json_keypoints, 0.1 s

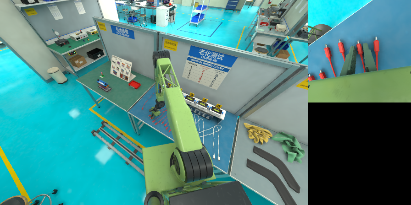R 617 106 3, -25 44 -86, 87 49 0, 21. Base. Head -10 52. Camera 14 182 1088, 61 -11 -79, -17 -99 0
{"arm": {"points": [646.7, 53.5, 106.9, 599.4, 96.3, 3.3, 634.9, 116.3, 3.3]}, "base": [0.0, 0.0, 0.000], "head": [-0.173, 0.907]}

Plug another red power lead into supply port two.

{"arm": {"points": [647.2, 54.9, 107.3, 608.3, 101.5, 3.3, 625.7, 111.5, 3.2]}}
